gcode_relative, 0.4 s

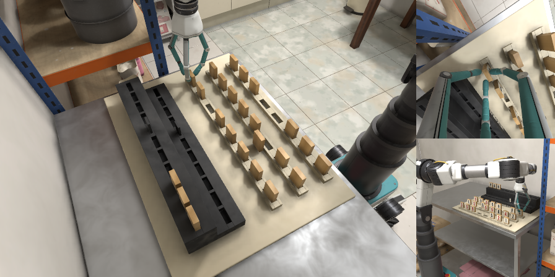R 523 -411 887, 7 0 -100, -49 87 -3, 24, tips 0 -18 199, 16 9 199, -16 9 199. Base. Camera 749 209 1457, -23 -53 -81, -89 46 -5

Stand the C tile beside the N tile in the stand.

G91 G1 X1.5 Y0.2 Z0.1 A0.0 B0.0 C0.0 S14.1
M100 (thumb) 0.0 5.3 0.0
M100 (index) 0.4 -0.4 0.1
M100 (middle) 4.0 -2.5 0.0
